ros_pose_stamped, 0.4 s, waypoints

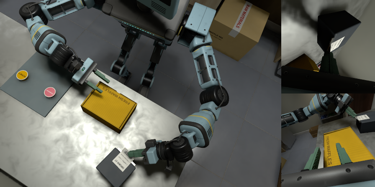R 509 -27 936, 10 93 -35, 99 -13 -6, 44. L 716 200 895, 33 -75 -57, 66 -25 71, 0. Base. Camera 835 169 1752, -41 -4 -91, -38 92 13
right_pose: {position: {x: 0.5093, y: -0.0269, z: 0.9364}, orientation: {x: -0.627, y: -0.530, z: -0.413, w: 0.394}}
right_gripper: {position: 0.0442}
left_pose: {position: {x: 0.7160, y: 0.1996, z: 0.8948}, orientation: {x: 0.790, y: 0.404, z: -0.024, w: 0.461}}
left_gripper: {position: 0.0002}
base: {forward: 0.0000, left: 0.0000, turn_left: 0.000}

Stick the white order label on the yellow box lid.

right_pose: {position: {x: 0.5294, y: -0.0296, z: 0.9399}, orientation: {x: -0.667, y: -0.544, z: -0.376, w: 0.342}}
right_gripper: {position: 0.0390}
left_pose: {position: {x: 0.6966, y: 0.1991, z: 0.9396}, orientation: {x: 0.792, y: 0.403, z: -0.019, w: 0.458}}
left_gripper: {position: 0.0003}
base: {forward: 0.0003, left: -0.0003, turn_left: 0.000}
